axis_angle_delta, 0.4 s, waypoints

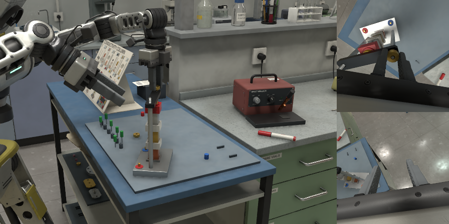R 459 -243 343, 77 14 -62, 18 -98 0, 55. L 505 124 260, 0 0 -100, 52 85 0, 23. Base. Camera 627 -1059 607, -6 94 -34, 100 7 0

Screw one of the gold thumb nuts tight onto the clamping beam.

right position: 0.0 0.0 0.0
left position: 0.0 0.0 0.1; gripper: 3.8
base: 0.0 0.0 0.0
